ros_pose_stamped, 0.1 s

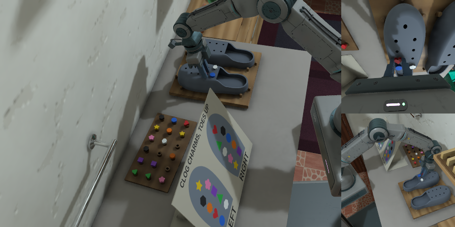R 539 -285 105, -28 9 -96, -28 -96 -1, 19. Base. Camera 564 864 1272, 7 -63 -77, -100 -1 -8
pose: {position: {x: 0.5390, y: -0.2852, z: 0.1047}, orientation: {x: -0.979, y: 0.141, z: 0.147, w: 0.025}}
gripper: {position: 0.0195}
base: {forward: 0.0000, left: 0.0000, turn_left: 0.000}

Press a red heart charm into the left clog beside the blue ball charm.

pose: {position: {x: 0.5401, y: -0.2854, z: 0.1039}, orientation: {x: -0.979, y: 0.141, z: 0.147, w: 0.024}}
gripper: {position: 0.0101}
base: {forward: -0.0001, left: 0.0000, turn_left: 0.000}
